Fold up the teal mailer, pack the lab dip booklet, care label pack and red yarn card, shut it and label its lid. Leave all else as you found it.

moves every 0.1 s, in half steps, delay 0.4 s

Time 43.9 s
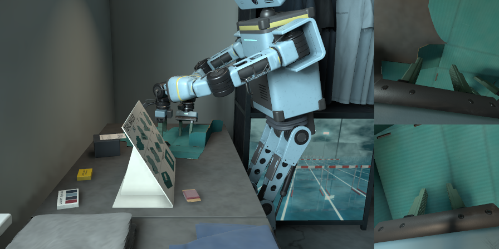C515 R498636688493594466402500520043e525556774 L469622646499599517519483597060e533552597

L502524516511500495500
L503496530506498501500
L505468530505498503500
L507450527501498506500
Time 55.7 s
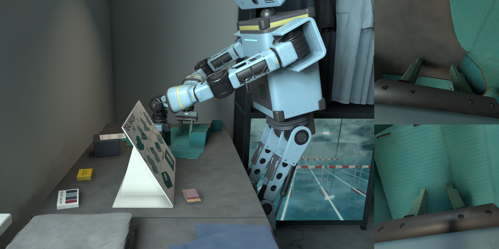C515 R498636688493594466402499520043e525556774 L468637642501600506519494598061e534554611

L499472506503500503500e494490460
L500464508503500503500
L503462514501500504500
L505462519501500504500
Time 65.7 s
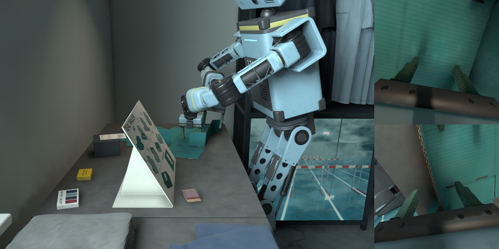C515 R534626703487599492403489521080e532555784 L506636676505597526598500481076e538560597

R444502551498500500500
R432502535493498498500
R426504518488498495500e495466512
R422504494486498493500
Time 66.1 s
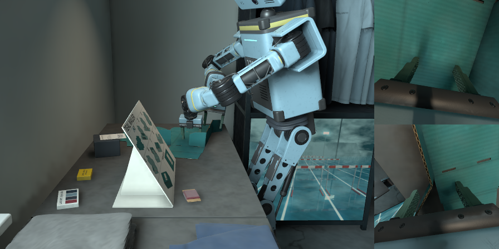C515 R534630718488599492403489521080e539548795 L506636676505597525598500481076e538560597

R426504475487498491500
R438504455489498490500
R449502442494498491500
R469504433498498490500
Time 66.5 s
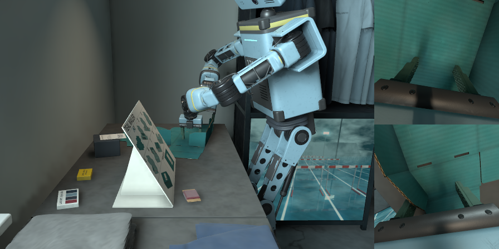C515 R518631723491598485402494520080e539542798 L506636676505597525598500481076e538560597

R489504429502498489500
R506504433503500489500
R519504442506500490500
R527506457506500492500
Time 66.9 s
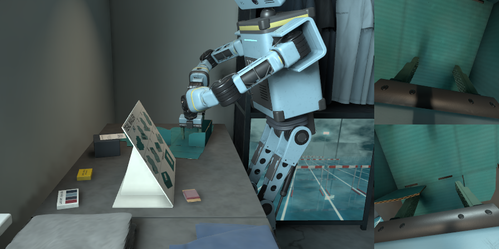C515 R508632713498598480402502519080e530545788 L506636676505597525598500481076e538560597

R529504466507500494500e481508465
R517502484
R503502495
R498502500500500498500
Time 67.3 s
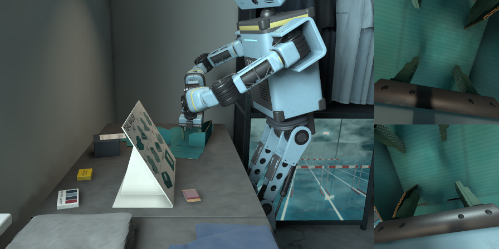C515 R511632699505598483402508518079e523550777 L506636676505597526598500481076e538560597

R498502500
hold
R493500506498500500500
R473498533495500505500
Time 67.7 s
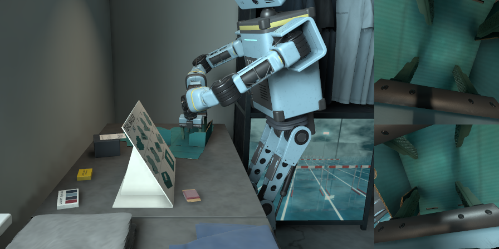C515 R514633696507599486402509519079e522550775 L506636676505597526598500481076e538560597

R452494565492502510480
R455488587491504513500
R470486588495510512500
R480490562499536502500
